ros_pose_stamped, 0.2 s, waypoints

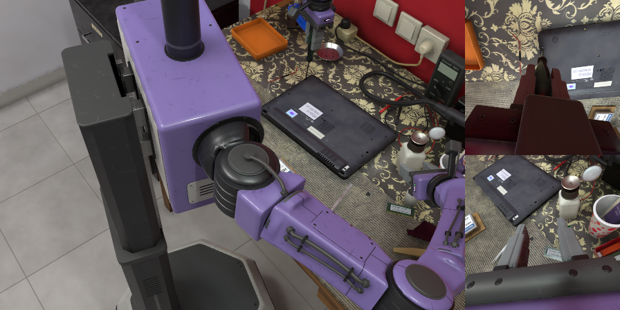R 512 -168 178, 20 79 -58, 97 -24 0, 42. L 503 338 161, -1 0 -100, 5 -100 0, 23. Base. Camera -107 -685 1096, 21 59 -78, 94 -34 -1
right_pose: {position: {x: 0.5118, y: -0.1681, z: 0.1778}, orientation: {x: -0.699, y: -0.547, z: -0.363, w: 0.284}}
right_gripper: {position: 0.0421}
left_pose: {position: {x: 0.5030, y: 0.3376, z: 0.1610}, orientation: {x: 1.000, y: 0.027, z: -0.005, w: 0.000}}
left_gripper: {position: 0.0231}
base: {forward: 0.0000, left: 0.0000, turn_left: 0.000}

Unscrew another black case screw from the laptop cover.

right_pose: {position: {x: 0.5117, y: -0.1681, z: 0.1779}, orientation: {x: -0.699, y: -0.546, z: -0.363, w: 0.284}}
left_pose: {position: {x: 0.5028, y: 0.3383, z: 0.1577}, orientation: {x: 0.996, y: 0.088, z: -0.005, w: 0.001}}
left_gripper: {position: 0.0003}
base: {forward: 0.0001, left: 0.0000, turn_left: 0.000}
